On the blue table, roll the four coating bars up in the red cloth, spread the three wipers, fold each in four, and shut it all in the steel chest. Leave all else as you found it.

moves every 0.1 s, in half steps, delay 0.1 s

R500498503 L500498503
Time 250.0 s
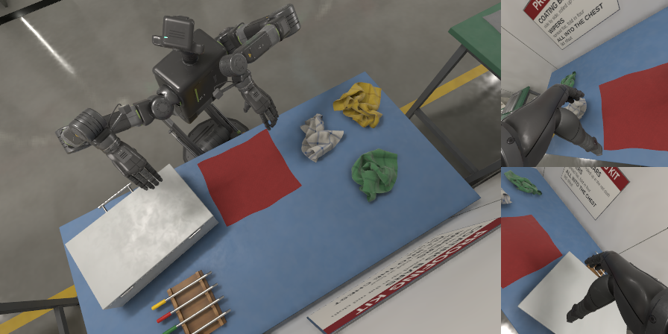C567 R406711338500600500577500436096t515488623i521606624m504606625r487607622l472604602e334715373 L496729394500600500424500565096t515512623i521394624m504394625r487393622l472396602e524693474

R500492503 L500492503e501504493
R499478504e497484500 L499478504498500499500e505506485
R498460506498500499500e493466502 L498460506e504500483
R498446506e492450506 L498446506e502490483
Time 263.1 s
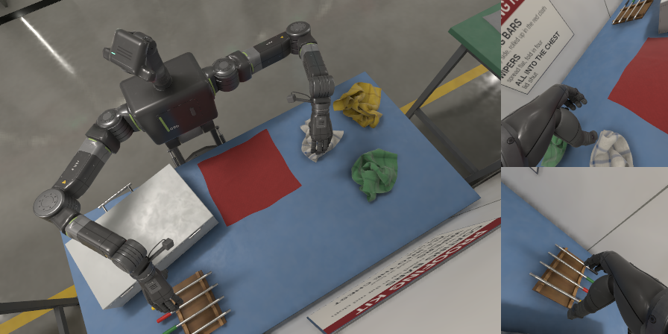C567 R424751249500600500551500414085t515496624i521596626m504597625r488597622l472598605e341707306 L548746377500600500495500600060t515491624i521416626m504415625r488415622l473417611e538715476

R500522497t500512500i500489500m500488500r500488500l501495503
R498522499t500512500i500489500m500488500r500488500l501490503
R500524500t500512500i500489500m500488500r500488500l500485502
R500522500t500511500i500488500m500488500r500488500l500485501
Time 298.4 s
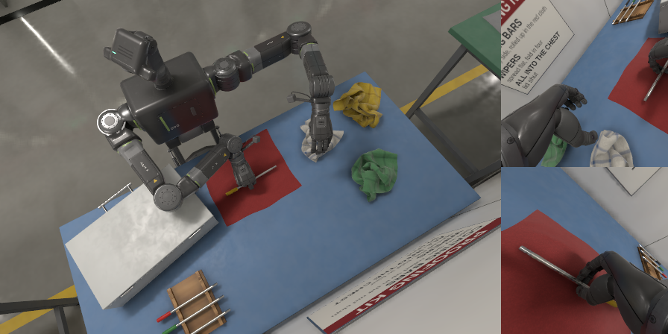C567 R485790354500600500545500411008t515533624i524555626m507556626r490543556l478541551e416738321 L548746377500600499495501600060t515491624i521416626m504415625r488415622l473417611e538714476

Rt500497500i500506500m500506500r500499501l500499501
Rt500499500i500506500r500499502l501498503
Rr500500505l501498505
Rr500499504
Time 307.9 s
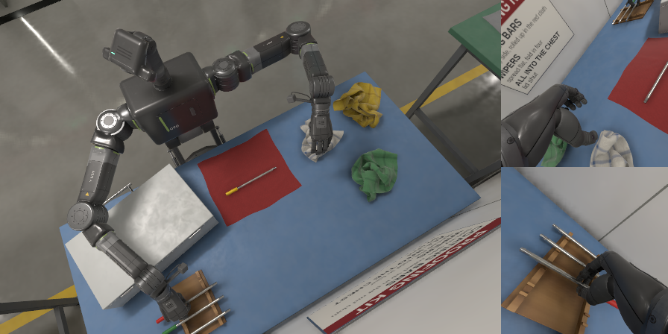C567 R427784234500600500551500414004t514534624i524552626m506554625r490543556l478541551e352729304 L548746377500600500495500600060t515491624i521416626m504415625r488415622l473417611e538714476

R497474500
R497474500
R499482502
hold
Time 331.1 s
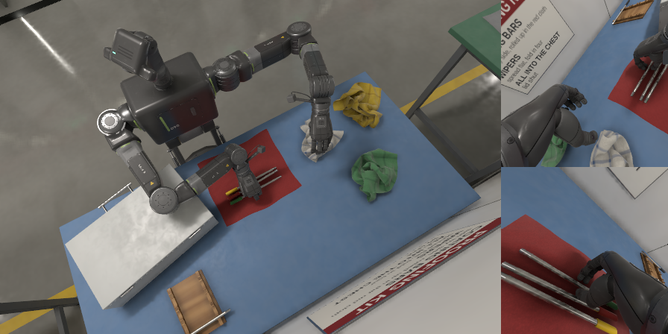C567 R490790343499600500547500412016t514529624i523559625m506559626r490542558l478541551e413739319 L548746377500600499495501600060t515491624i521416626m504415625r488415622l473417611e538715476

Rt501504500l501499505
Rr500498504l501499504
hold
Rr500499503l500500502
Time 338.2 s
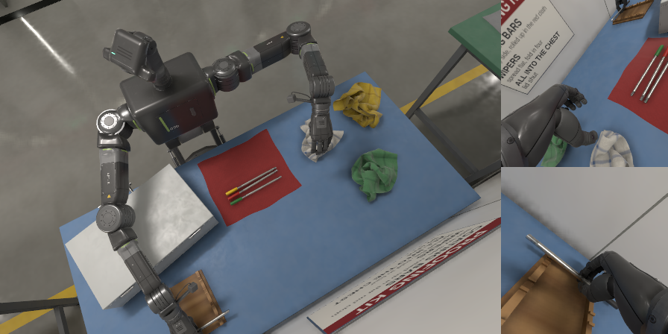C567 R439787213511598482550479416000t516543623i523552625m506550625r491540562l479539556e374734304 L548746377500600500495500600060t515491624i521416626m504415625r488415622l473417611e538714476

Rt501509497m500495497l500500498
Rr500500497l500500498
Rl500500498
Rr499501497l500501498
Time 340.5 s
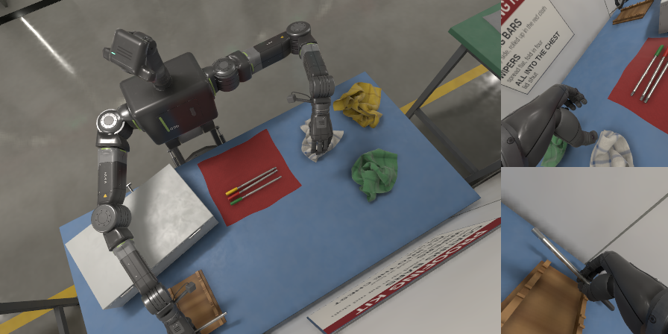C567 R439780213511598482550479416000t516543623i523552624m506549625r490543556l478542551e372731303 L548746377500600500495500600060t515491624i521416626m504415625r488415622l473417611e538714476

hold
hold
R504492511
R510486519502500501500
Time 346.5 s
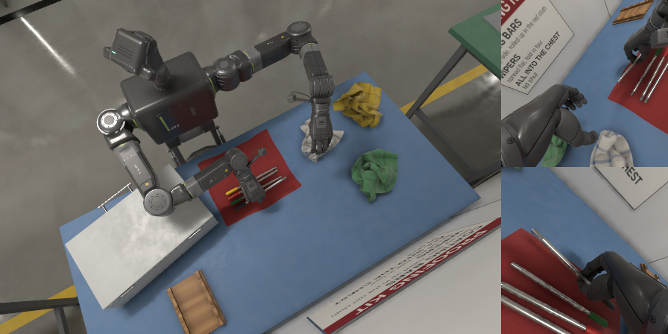C567 R493783337501600500554500416000t516543623i523552625m506549625r490543556l478542551e411734316 L548746377500600499495500600060t515491624i521416626m504415625r488415622l473417611e538714476

R495512509
R495512506
hold
hold
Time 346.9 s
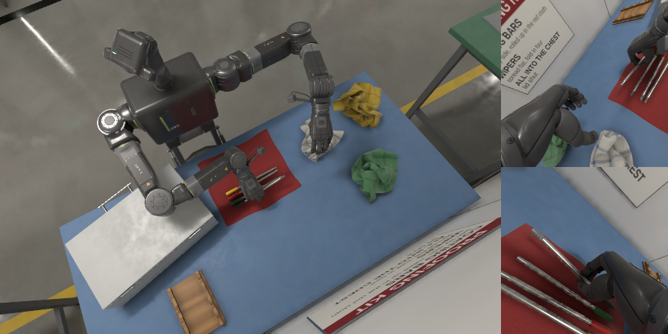C567 R492787339500600501554500416000t516543623i523552625m506549625r490543556l478542551e411736317 L548746377500600499495501600060t515491624i521416626m504415625r488415622l473417611e538715476

hold
hold
hold
R498498499
hold
R498498499
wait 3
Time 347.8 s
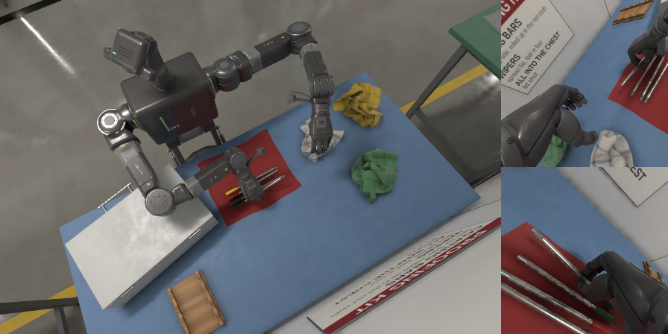C567 R493787339501600501554500416000t516543623i523552625m506549625r490543556l478542551e411736317 L548746377500600499495500600060t515491624i521416626m504415625r488415622l473417611e538715476

R497502500
R497506500
R497510500
R497510500
R497510500500502500500
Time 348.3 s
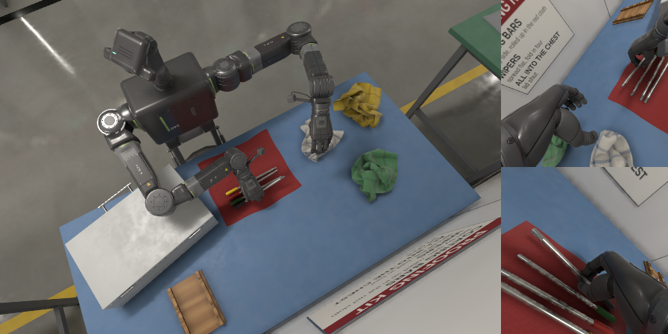C567 R493788339501600501554500416000t516543623i523552625m506549625r490543556l478542551e411737317 L548746377500600499495500600060t515491624i521416626m504415625r488415622l473417611e538715476

R497510500t500507498i499496499m500496498e502516507
Rt500502499i500499499m500499499e502516507
Rt500499500i500501500m500501500
Rt500499500m500501500
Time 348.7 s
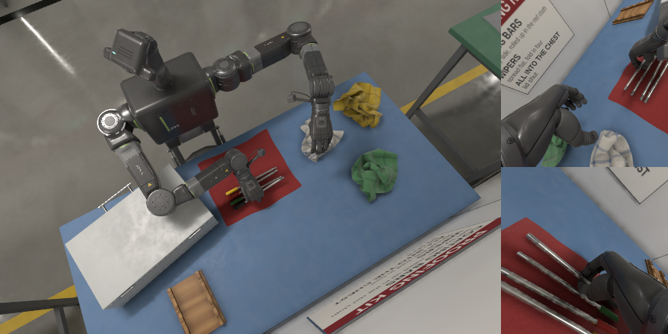C567 R492790339500600501553500415000t516542623i523553625m506550625r490543556l478542551e411739318 L548746377500600499495501600060t515491624i521416626m504415625r488415622l473417611e538715476

Rt500497500i500503500m500506500r500498502l500499502
Rt499497501m500506500r500498504l500499504
Rm500505500r500499504
Rt500499500m500503500r500500503l501499502
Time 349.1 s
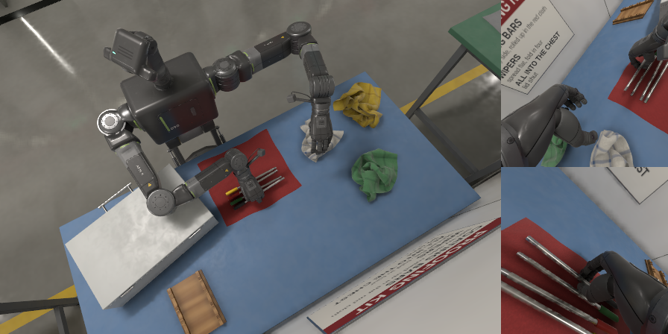C567 R492790339500600501553500415002t516539624i523556625m506556625r490541559l478541554e411739317 L548746377500600499495500600060t515491624i521416626m504415625r488415622l473417611e538715476

Rm500501500
hold
Rt500497500i500503500m500502500l500500501
Rt500494500i500506500m500504500r500500502l500500502
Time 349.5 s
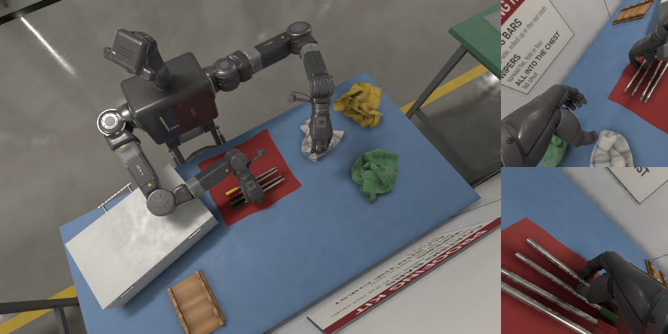C567 R492790339500600501553500415005t515538624i523557625m506558625r490541561l479540555e411739317 L548746377500600499495500600060t515491624i521416626m504415625r488415622l473417611e538715476

Rt499493500r500498503l500500503
Rr500498503l500500502
Rt500498500i500500501r500499503l500500502
hold
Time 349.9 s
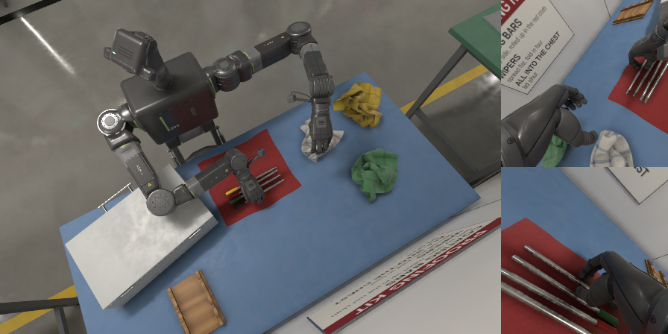C567 R492790339500600501553500415016t515531624i523563625m506562625r490540564l478540558e411739317 L548746377500600499495501600060t515491624i521416626m504415625r488415622l473417611e538715476

Rt500501501i500499500
hold
Rl501499501
hold
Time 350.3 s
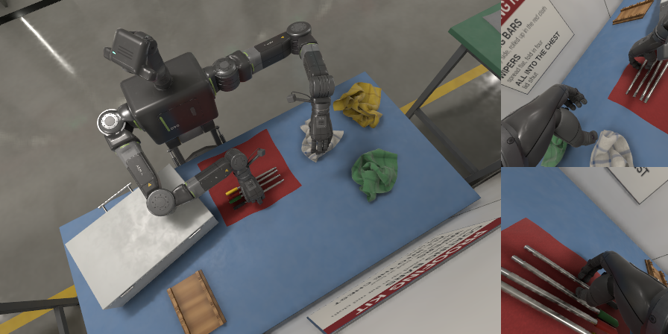C567 R492790339500600501553500415015t515532625i523562625m506562625r490540565l479539559e411739317 L548746377500600499495501600060t515491624i521416626m504415625r488415622l473417611e538715476

hold
R497490500t500498500i500503500m500502500
R497480503498502499500
R497474503m500502500
R497476503500502500500t500498500i500501500m500502500
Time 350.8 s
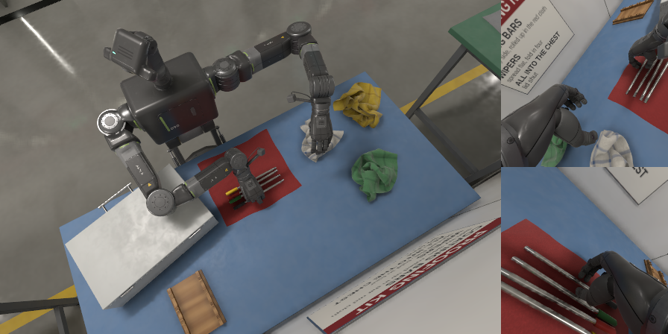C567 R492788340501600500553500415019t515530625i523564625m506564625r490540566l479539560e411738317 L548746377500600499495500600060t515491624i521416626m504415625r488415622l473417611e538715476

R496484505500502500500t500493500i500507500m500507500
R496492507500502500500t500488500i500512500m500512500
R496498507500502500500t500484500i500516500m500516500
R496498507500502500500t500482500i500517500m500517500
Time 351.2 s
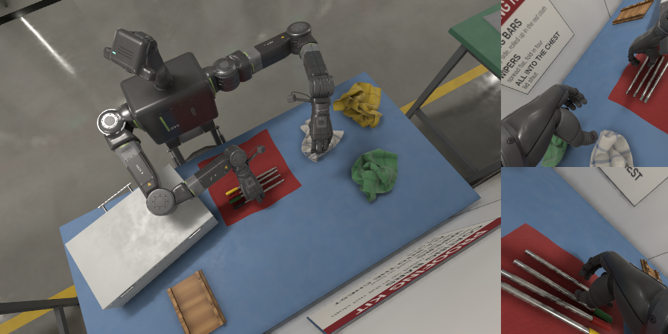C567 R492785341501600500552500414038t515521625i523574625m506573625r490540566l479539560e412738318 L548746377500600499495500600060t515491624i521416626m504415625r488415622l473417611e538715476

R496498507500502500500t500482500i500517500m500517500
R495498509500502500500t500483499i500516500m500516500
R495498509500502500500m500511500
R496496507500502500500
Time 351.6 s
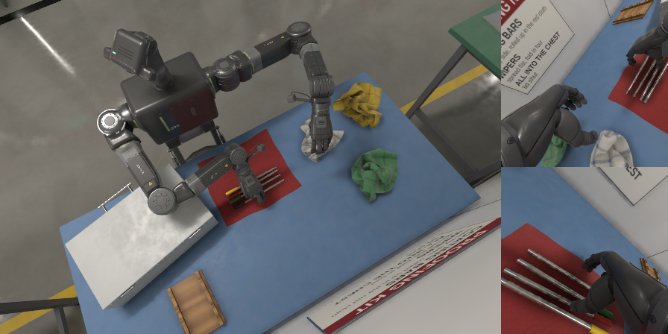C567 R491785342501600500550500414081t515499625i523596626m507595625r490540566l479539560e413738318 L548746377500600499495500600060t515491624i521416626m504415625r488415622l473417611e538715476

R496496507500502500500
R496496507500502500500
R496498510500502500500
R496498510
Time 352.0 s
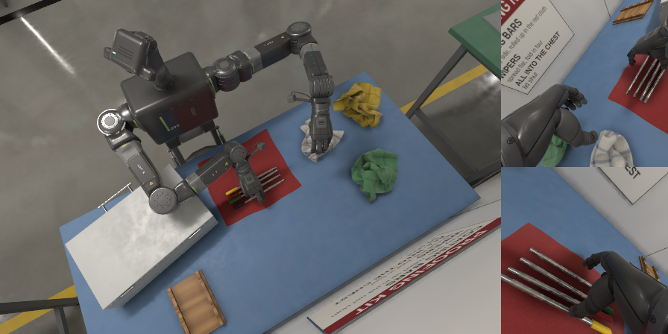C567 R491785344501600500549500413087t515496624i523598626m507598625r490540566l479539560e414738319 L548746377500600499495501600060t515491624i521416626m504415625r488415622l473417611e538715476

R495498509500502500500
R496498507
R496498507500502500500
R496496507
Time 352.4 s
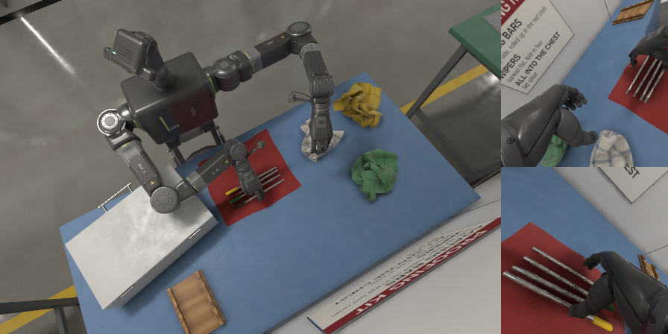C567 R491785346501600500548500412087t515496624i523598626m507598625r490540566l479539560e415739320 L548746377500600499495501600060t515491624i521416626m504415625r488415622l473417611e538715476

hold
hold
hold
R495508503t500499501i500501500m500501500
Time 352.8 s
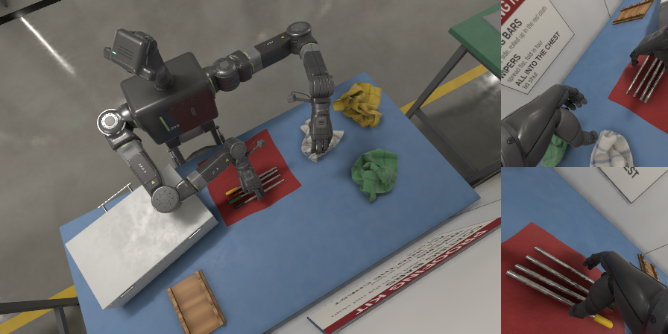C567 R491785347500600500548500412087t515496624i523598626m507598625r490540566l479539560e415739320 L548746377500600499495501600060t515491624i521416626m504415625r488415622l473417611e538715476

R492518503
R492524503i500501500
R494524500e500506503
hold
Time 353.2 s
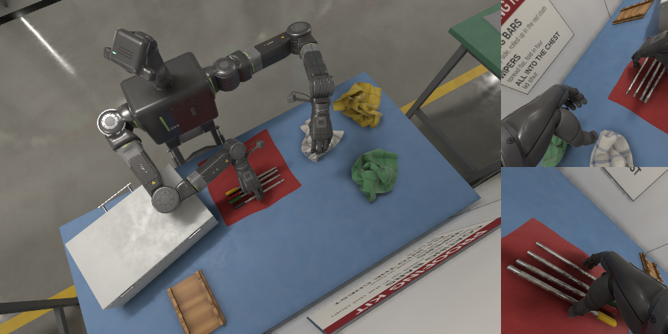C567 R489789348500600500548500412090t514494625i524599625m507599625r490540566l479539560e414741320 L548746377500600499495501600060t515491624i521416626m504415625r488415622l473417611e538715476

R498504499
hold
Rt500501500i500499500
R498498499t501503501i500498501m500498500l500500499
Rt500499500i500498500l500501500
Rt500499500i500499500m500499500l500501500
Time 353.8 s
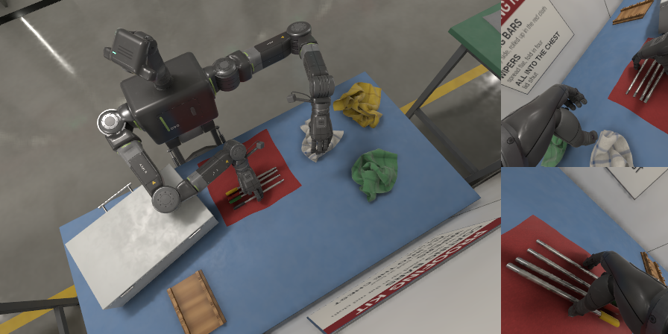C567 R490790347500600500548500412087t515496625i523598626m507598625r490540566l479539559e414741320 L548746377500600499495501600060t515491624i521416626m504415625r488415622l473417611e538715476

Rt500505501i500497500m500497500r500501499l500500499
Rt500512502i500495501m500495500r500500497l500500497
Rt500513502i500494501m500494500
Rt500493498i500503499m499500500r500500502l500500502
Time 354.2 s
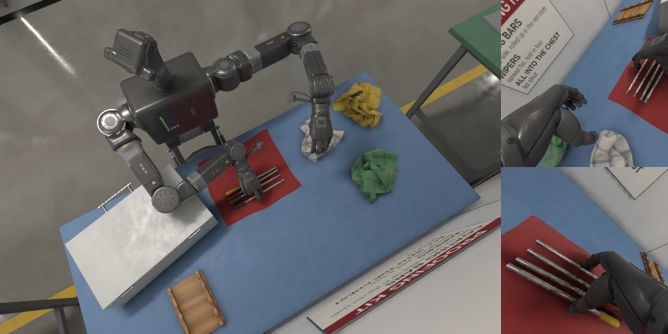C567 R490790347500600500548500412076t515503627i523593626m507594625r490540564l479539557e414741320 L548746377500600499495501600060t515491624i521416626m504415625r488415622l473417611e538715476

Rt500495499i500501499m500498500r500500502l500500502
Rt500501500i500498500m500496500r499501499l500500499
Rt500508501i500495501m500495500r500500497
R498498499t500498499i500501500m500503500r500500502l500500501
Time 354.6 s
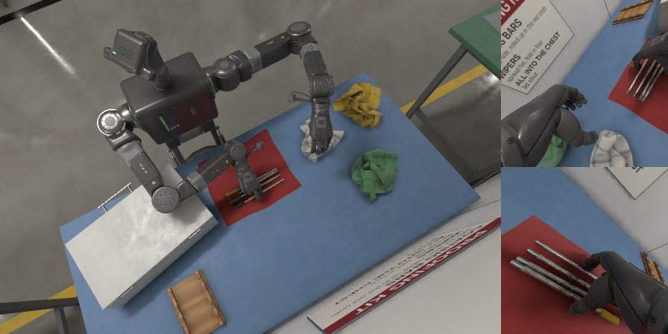C567 R490790347500600500548500412075t515502626i523592626m506590625r490540564l478540558e414741320 L548746377500600499495501600060t515491624i521416626m504415625r488415622l473417611e538715476

Rt500495498m500505500r500500503
Rt500493499m500503500
Rt500501501i500499500m500496500r500500499l501500499
R498498499t500502500m500499500r500500501l501500500
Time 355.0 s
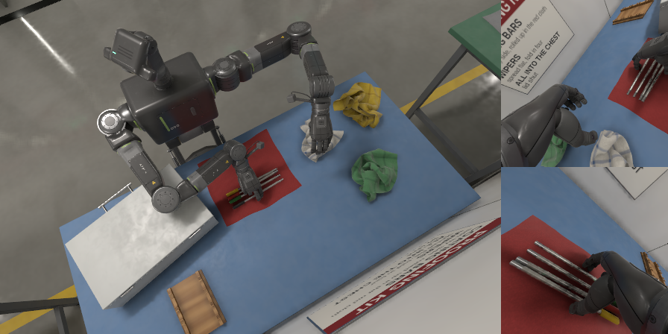C567 R490790347500600500548500412081t515498625i523594626m506593625r490540566l478539559e414741320 L548746377500600499495501600060t515491624i521416626m504415625r488415622l473417611e538715476

Rt500501499
Rr500500501
Rt500501499i500500499
Rt500503501m500498500r500500499
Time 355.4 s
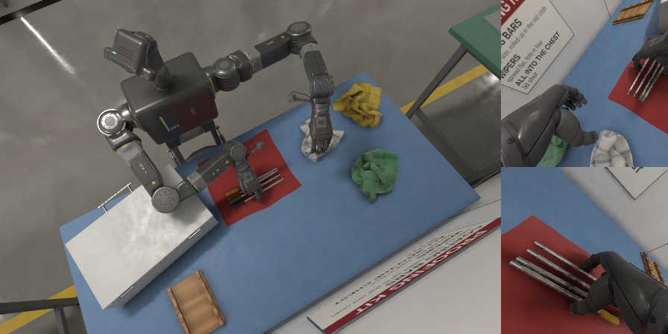C567 R490790347500600500548500412078t515500625i523592626m506592625r490540566l479539559e414741320 L548746377500600499495501600060t515491624i521416626m504415625r488415622l473417611e538715476

Rt500501500m500500499
Rm500501500
Rt500501499i500497500m500499500
Rt501500500
R498498499t500506501i500495501m500495500r500500499l500500499
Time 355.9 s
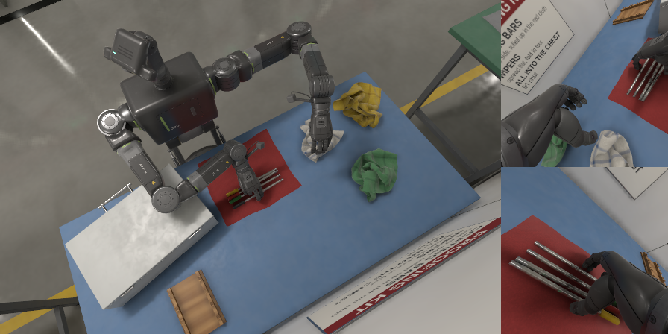C567 R490790347500600500548500412074t515502624i523591625m506592625r490540566l479539559e414741320 L548746377500600499495501600060t515491624i521416626m504415625r488415622l473417611e538715476

Rt500502500i501500500m500499500r500500501l500500501
Rt500503500i500498500m500498500r500500501
R498498499t500498499i500501500l500500501
Rt500502500i500497500m500496500r500500499l500500499
